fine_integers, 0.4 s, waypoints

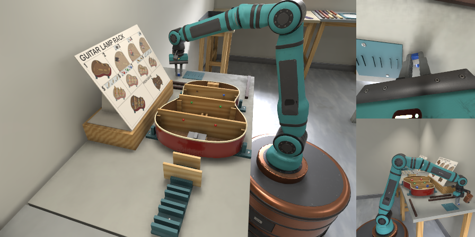R 630 -410 3, 0 0 -100, 100 4 0, 16. Camera 635 788 549, 0 -80 -60, -100 1 -2
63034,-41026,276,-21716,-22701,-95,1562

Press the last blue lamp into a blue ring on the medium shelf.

63015,-40736,2703,-21312,-23072,-114,821
